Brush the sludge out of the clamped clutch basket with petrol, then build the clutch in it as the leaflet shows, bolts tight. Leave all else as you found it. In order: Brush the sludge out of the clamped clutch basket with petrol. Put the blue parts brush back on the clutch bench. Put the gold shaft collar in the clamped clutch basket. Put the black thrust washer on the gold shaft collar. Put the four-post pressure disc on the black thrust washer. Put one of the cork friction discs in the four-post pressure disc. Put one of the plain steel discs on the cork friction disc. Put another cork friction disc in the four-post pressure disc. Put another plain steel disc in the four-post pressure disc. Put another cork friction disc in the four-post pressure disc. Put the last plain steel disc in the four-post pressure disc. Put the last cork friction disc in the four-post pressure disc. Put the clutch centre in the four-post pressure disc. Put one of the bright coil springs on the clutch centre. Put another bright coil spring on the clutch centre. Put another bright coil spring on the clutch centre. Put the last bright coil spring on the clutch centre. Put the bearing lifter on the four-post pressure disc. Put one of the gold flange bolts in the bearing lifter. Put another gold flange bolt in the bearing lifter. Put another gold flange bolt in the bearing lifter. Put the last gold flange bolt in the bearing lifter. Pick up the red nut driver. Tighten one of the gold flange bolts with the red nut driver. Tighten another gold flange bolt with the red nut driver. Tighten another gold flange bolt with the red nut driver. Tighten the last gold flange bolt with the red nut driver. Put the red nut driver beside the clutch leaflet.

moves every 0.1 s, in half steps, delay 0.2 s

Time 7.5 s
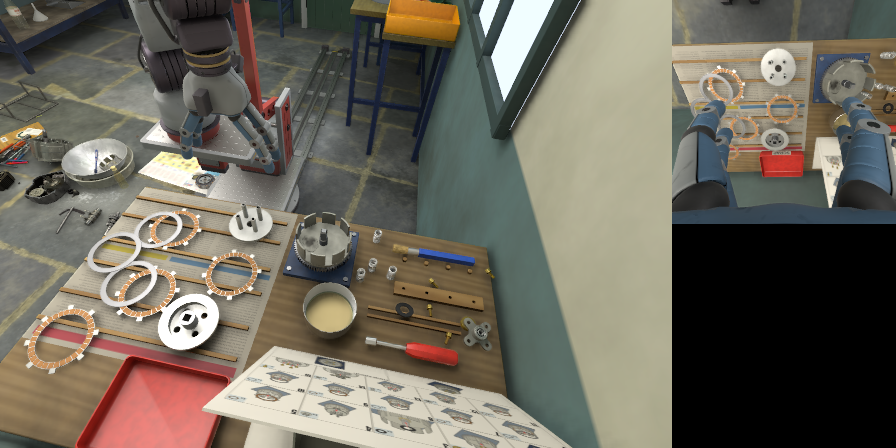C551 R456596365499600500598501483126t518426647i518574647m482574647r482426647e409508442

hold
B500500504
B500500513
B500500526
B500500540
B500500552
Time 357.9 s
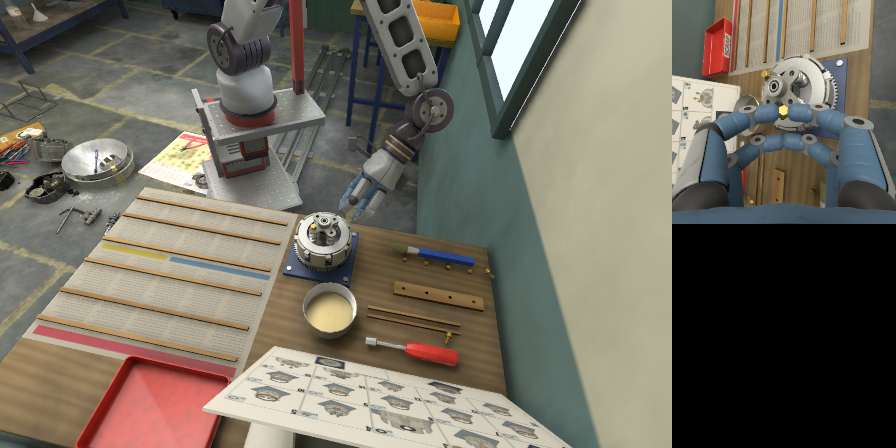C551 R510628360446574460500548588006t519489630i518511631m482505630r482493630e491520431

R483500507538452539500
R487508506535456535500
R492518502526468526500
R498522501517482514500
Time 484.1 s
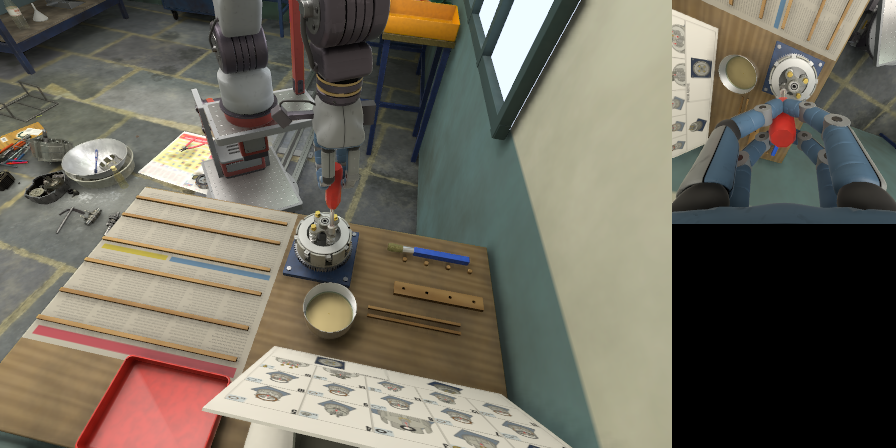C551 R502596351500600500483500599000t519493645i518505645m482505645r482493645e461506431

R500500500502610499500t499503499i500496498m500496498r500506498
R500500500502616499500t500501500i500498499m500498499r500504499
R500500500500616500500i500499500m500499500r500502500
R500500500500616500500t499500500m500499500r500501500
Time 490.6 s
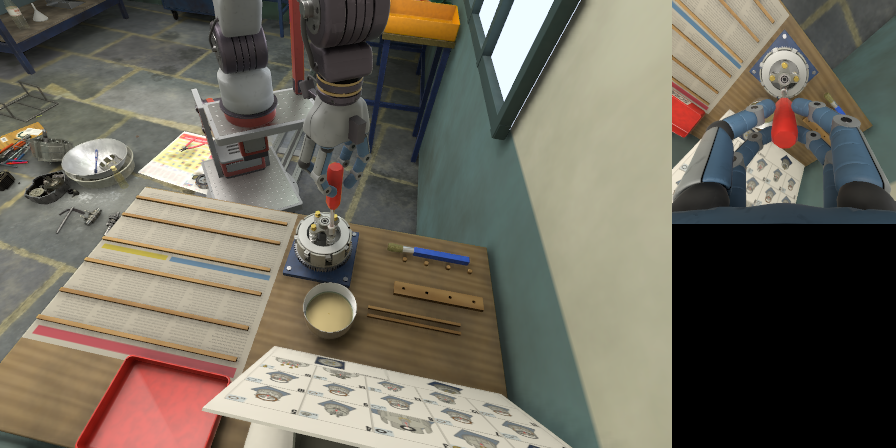C551 R502596351500600500572500569017t518483647i518517647m482516647r482483647e461506431

R500500500498382501500
R500500500498386501500
R500500500500426500500
R500500500500472500500
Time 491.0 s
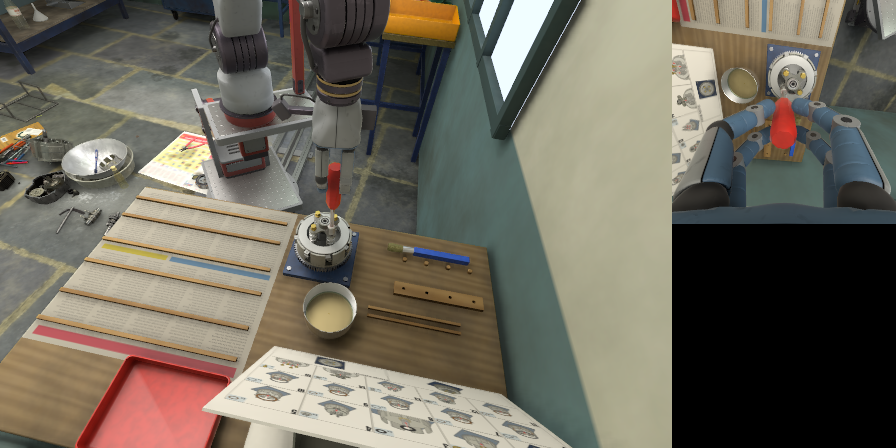C551 R502596351500600500493500600017t518483647i518517647m482516647r482483647e461506431

hold
R500500500
Rt500502500i500498500m500498500r500502500
Rt500505500i500495500m500495500r500505500
Rt500505500i500495500m500494500r500505500
Rt500505500i500495500r500505500
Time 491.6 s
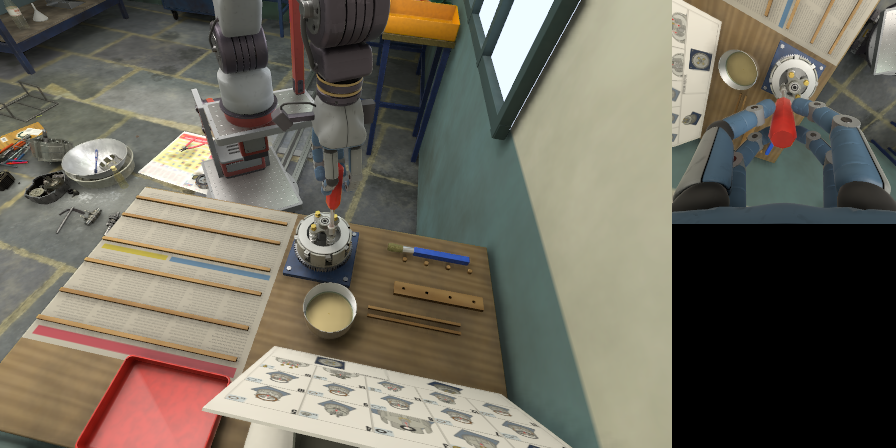C551 R502596351500600500470500596017t518484647i518516647m482516647r482483647e461506431

Rt500507497i500489496m500489496r500510496
Rt500515493i500479489m500479489r500521489
Rt500515493i500479489m500479489r500521489
R500500500500506500500t500511495i500484492m500484492r500516492
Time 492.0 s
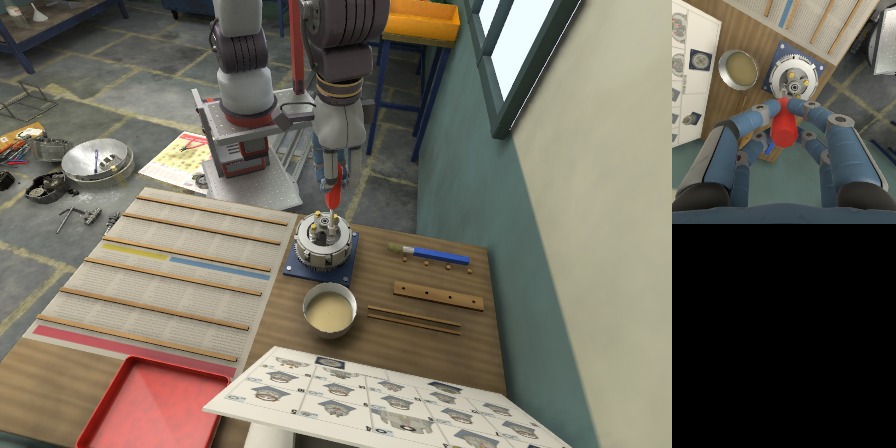C551 R502596351500600500471500596004t518490646i518510646m482510647r482490646e461506431

R500498500500516500500t500509496i500486494m500486494r500514494
R500498500500532500500t500508496i500487494m500487494r500513494
R500498500500550500500t500507497i500488495m500489495r500512495
R500500500500578500500t499506498i500490496m500490496r500510496
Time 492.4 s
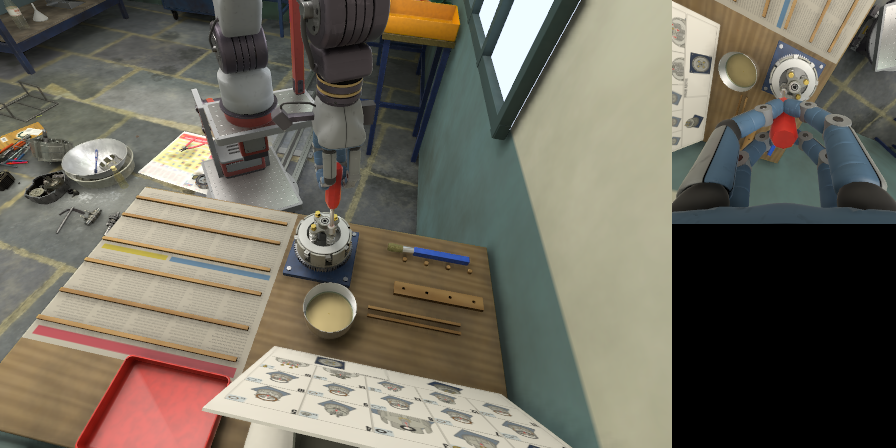C551 R502596351500600500476500597000t519494645i518506644m482506644r482494644e461506431

R500500500502602499500t499505498i500492497m500492497r500508497
R500500500502612499500t499504498i500494497m500494497r500507497
R500500500500616500500t500503499i500496498m500496498r500505498
R500500500500618500500t500501499i500497499m500498499r500503499
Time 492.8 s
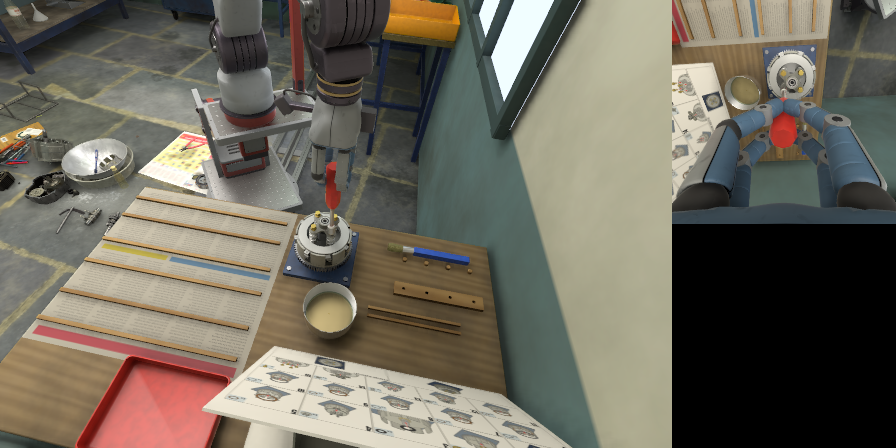C551 R502596351500600500520500598000t519493645i518506645m482506645r482493645e461506431

R500500500502618499500t499500500i500499500m500499500r500502500
R500500500502616499500t499500500i500499500m500499500r500501500
R500500500500616500500m500499500r500501500
R500500500500616500500i500500501m500501500r500500501
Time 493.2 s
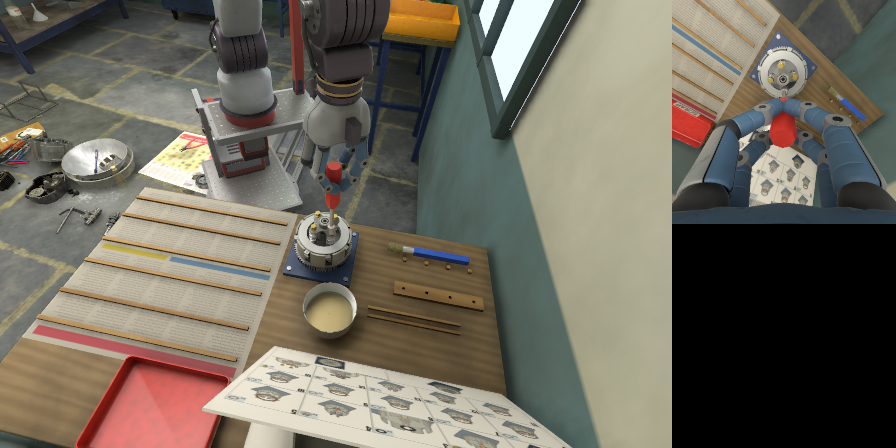C551 R502596351500600500592500538000t519492645i518507645m482507645r482493645e461506431

R500502500502618499500t499500500
R500502500502618499500t500499500i500501500
R500500500500616500500r500499500
R500500500500616500500
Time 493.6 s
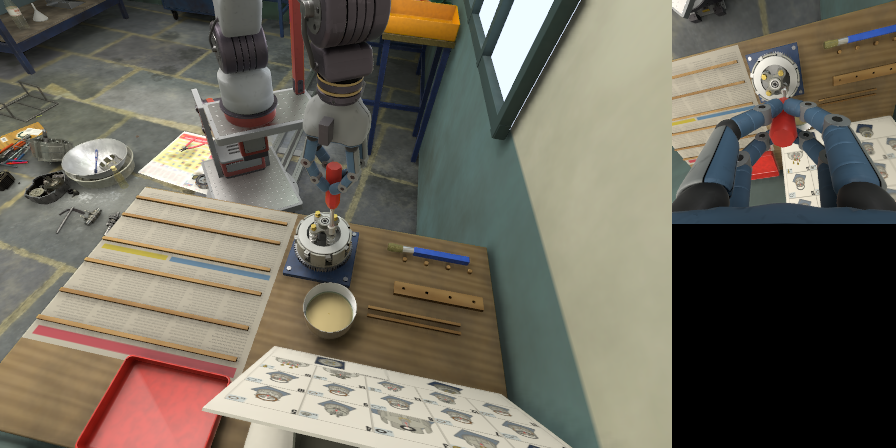C551 R502596351500600500593500464000t519492646i518507646m482507646r482492646e461506431

R500500500500618500500
R500500500500618500500t499501500i500499499m500499499r500501499
R500500500500616500500t499503500i500496499m500496499r500504499
R500500500500616500500t500503499i500495498m500495498r500505498
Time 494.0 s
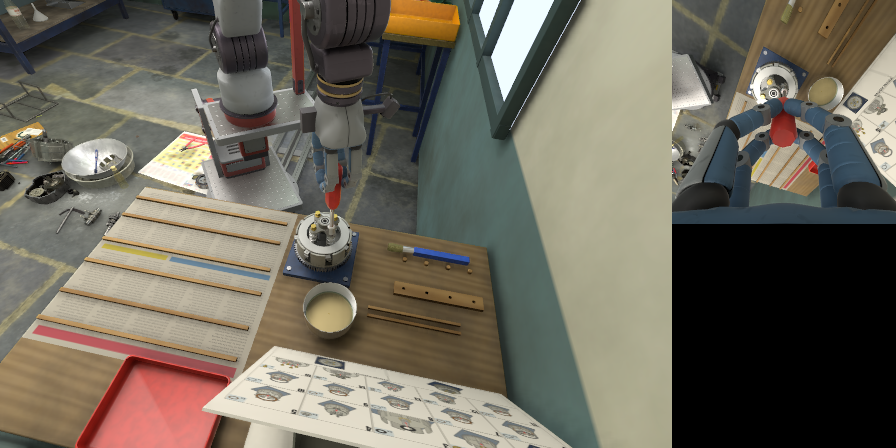C551 R502596351500600500521500402001t519491646i518508646m482508646r482492646e461506431

R500500500500616500500t500503499
R500500500500618500500t500501499i500497499m500497499r500503499
R500500500499618498500i500498500m500499500r500501500
R500500500499616498500t499500500i500499500
